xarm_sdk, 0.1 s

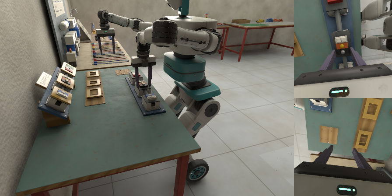R 457 -414 163, 0 0 -100, 100 -3 0, 83. L 321 58 77, 0 0 -100, -100 3 0, 61. Base. Camera 595 950 508, -27 -83 -49, -95 32 -1
right.set_servo_cartesian([456.9, -413.5, 162.7, -179.8, 0.1, 88.0])
right.set_gripper_position(549)
left.set_servo_cartesian([320.9, 57.7, 76.8, -180.0, -0.1, -92.0])
left.set_gripper_position(403)
base.move(0.0, 0.0, 0.0)

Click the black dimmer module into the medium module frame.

right.set_servo_cartesian([494.5, -405.1, 130.7, -180.0, 0.3, 88.1])
right.set_gripper_position(716)
left.set_servo_cartesian([321.1, 57.7, 77.3, -180.1, 0.0, -92.0])
left.set_gripper_position(440)
base.move(0.0, 0.1, 0.0)
